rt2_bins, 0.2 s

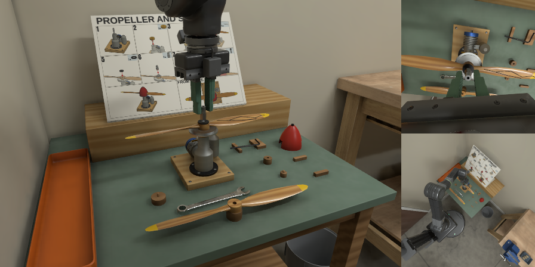R 585 194 182, 0 0 -100, 23 -97 0, 21. Base. Camera 17 411 396, 85 -32 -42, -35 -94 -1

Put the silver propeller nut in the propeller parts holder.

0 128 128 128 130 129 52 207 128 128 128
